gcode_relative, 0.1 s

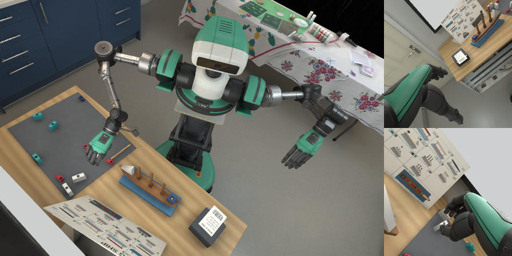R 490 -362 144, 30 -18 -94, 94 -9 32, 27, tips 15 26 124, 21 68 125, 4 68 125, -12 68 122, -28 71 109. L 297 412 364, 0 0 -100, -87 49 1, 96, tips 15 12 123, 21 -106 124, 4 -106 125, -13 -107 122, -28 -104 102. Base. Camera 894 -8 1146, -59 -1 -81, -25 95 17

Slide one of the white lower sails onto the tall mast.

T1 G91 G1 X-7.0 Y-6.7 Z-4.4 A2.0 B0.5 C-3.5 S26.7
